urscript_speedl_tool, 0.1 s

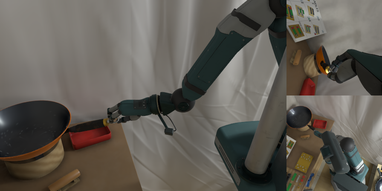R -90 459 592, -60 72 35, -80 -52 -29, 10, tips 16 34 124, 23 60 125, 7 59 124. Base. Camera 1468, 0 52 85, 100 -1 0

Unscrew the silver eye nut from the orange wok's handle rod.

speedl(in_tool([0.005, -0.002, 0.000, -0.07, -1.17, -1.77]), a=5)
rq_move(255)
set_thumb([0.000, 0.000, 0.000])
set_index([0.000, 0.000, 0.000])
set_middle([0.000, 0.000, 0.000])
set_base([0.000, 0.000, 0.00])
